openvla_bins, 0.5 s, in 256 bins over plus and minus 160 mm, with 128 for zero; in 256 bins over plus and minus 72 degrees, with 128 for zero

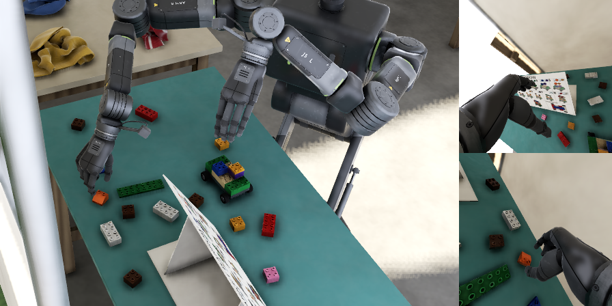R -343 84 1730, -8 71 70, -49 58 -65, 28, tips 15 17 125, 15 76 125, 6 44 75, -10 40 66, -21 39 60. L 5 -78 1450, -8 72 69, 43 -60 67, 96, tips 15 12 123, 21 -106 124, 4 -106 125, -13 -107 122, -28 -104 102. Base. Camera 1341, 8 -72 -69

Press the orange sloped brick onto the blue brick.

128 128 127 133 84 86 76 128 128 128 128 128 128 128 128 128 128 128 128 128 128 128 128 128 128 128 128 128 255 128 128 128 128 128 128 128 128 128 128 128 128 128 128 128 128 128 128
